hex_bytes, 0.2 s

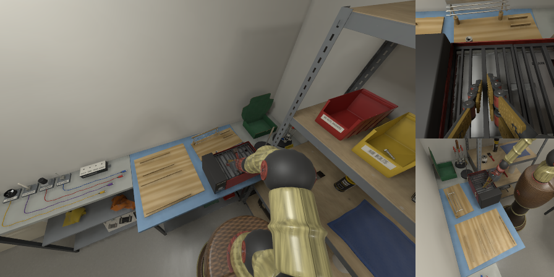R 145 893 541, -23 82 53, 91 -1 41, 10. Base. Camera 1049, 0 76 65, 100 0 0

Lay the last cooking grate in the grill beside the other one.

7EF7FC814800800800D93800800800
